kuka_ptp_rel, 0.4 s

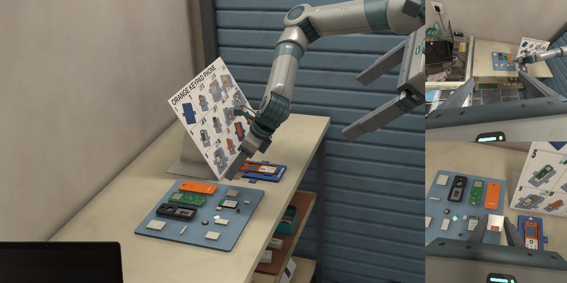R joints 64 64 -98 113 32 -73 -73, 571 -469 928, 40 -35 -85, -65 -76 0, 45. L joints 69 43 -32 133 -91 87 50, 515 111 1360, 38 -65 -66, -61 -71 35, 128. Torso joints 876. Base. Camera 996 878 1757, -24 -86 -46, -95 30 -8

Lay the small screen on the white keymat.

R: PTP_REL {A1 -3.59, A2 8.97, A3 -1.16, A4 2.35, A5 -3.93, A6 6.71, A7 -0.19}
R: GRIP(39.9)
L: PTP_REL {A1 -0.12, A2 0.05, A3 0.02, A4 -0.15, A5 0.00, A6 -0.06, A7 -0.22}
